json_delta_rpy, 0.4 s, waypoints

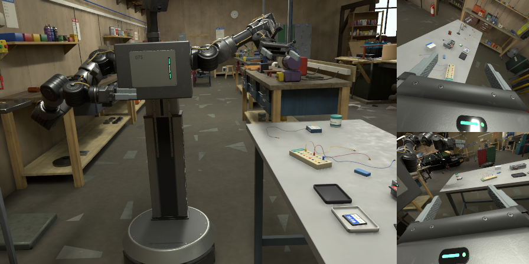R 473 -32 247, -20 98 -7, 98 20 -1, 110. L 396 544 356, 93 22 -29, 26 -96 13, 110. Camera 1648 224 420, -96 -2 -27, 0 100 -4

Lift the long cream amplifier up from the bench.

{"left": {"position": {"x": 8.7, "y": 2.0, "z": -23.5}, "rotation": {"roll": -0.5, "pitch": 2.9, "yaw": 0.0}, "grip": 0.73}}
